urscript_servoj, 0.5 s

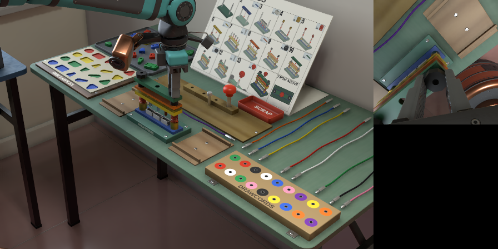R joints 3 4 106 0 70 -157, 678 -31 134, 0 0 -100, -44 -90 0, 28. Base. Camera -113 -1031 811, 55 65 -52, 77 -64 1
servoj([0.0497, 0.0674, 1.8515, -0.0014, 1.2226, -2.7377])
rq_move(191)
set_base([0.000, 0.000, 0.0000])

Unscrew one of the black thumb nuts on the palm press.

servoj([0.0493, 0.0647, 1.8536, -0.0068, 1.2183, -2.6804])
rq_move(156)
set_base([0.000, 0.000, 0.0002])
